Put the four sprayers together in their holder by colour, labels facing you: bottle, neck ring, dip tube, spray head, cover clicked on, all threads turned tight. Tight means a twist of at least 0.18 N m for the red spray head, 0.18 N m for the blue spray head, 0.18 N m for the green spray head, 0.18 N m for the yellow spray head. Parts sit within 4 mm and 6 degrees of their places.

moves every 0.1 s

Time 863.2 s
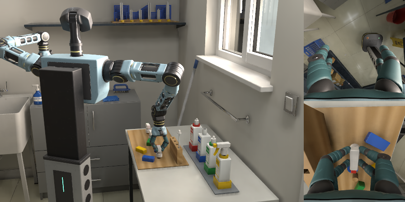C516 R509692674501600494402500482015t519486629i519517630m481515630r481484630e525577633 L327599770500600500595500470112t519566631i519434631m481434631r481566631e285554707

R500490499
R500477500500499500500
R503459501500496500500e489476476
R508445503500491501500e483471469
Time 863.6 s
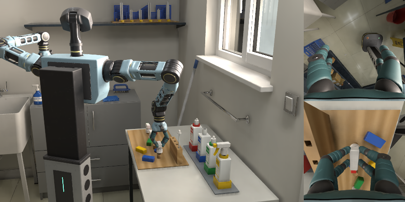C516 R510683675501600494402500480015t519486629i519517630m481515630r481484630e523573629 L327599770500600500595500470112t519566631i519434631m481434631r481566631e285554707

R516437508500483502500e480471468
R524434513501474502500e479474471
R532439517501466503500
R538445520501460503500
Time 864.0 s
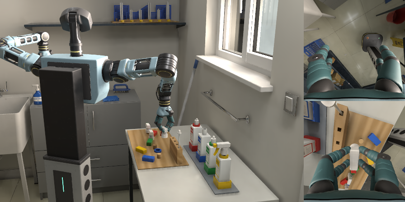C516 R518662679501600495413498451015t519486629i519517630m481515630r481484630e516564620 L327599770500600500595500470112t519566631i519434631m481434631r481566631e285554707

R541454522501457504500
R543460523502456503500
R543465523502456503500
R543469522502456503500
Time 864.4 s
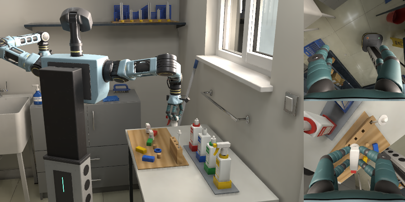C516 R533648687499600496448496415015t519486629i519517630m481515630r481484630e516563619 L327599770500600500595500470112t519566631i519434631m481434631r481566631e285554707

R542472522502456502500e511514513
R542476522502456502500
R542480522503456501500
R542484522503456502500
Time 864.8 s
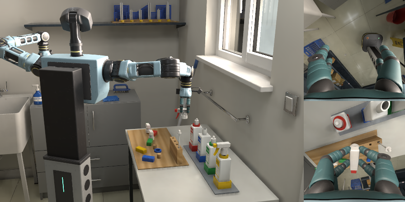C516 R547640694497600498497498400015t519486629i519517630m481515630r481484630e520568625 L327599770500600500595500470112t519566631i519434631m481434631r481566631e285554707

R541489522503456501500
R540494521503458501500
R533499517503464500500
R526503513502472500500
